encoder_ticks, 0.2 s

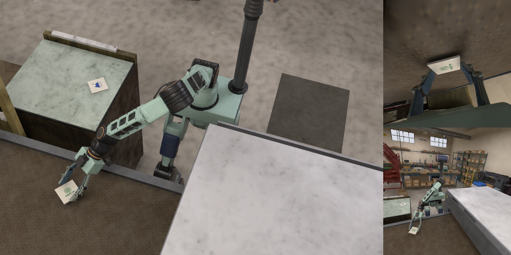R joints -1 55 -46 110 137 32 -111, 571 -374 20, 59 -40 -70, 57 82 0, 79. Torso joints 371. Camera 1256 268 1589, -58 -14 -80, -30 95 5
2033,2672,1526,3303,3606,2410,781,79,371

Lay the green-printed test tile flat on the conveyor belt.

2032,2681,1525,3302,3615,2416,778,69,371
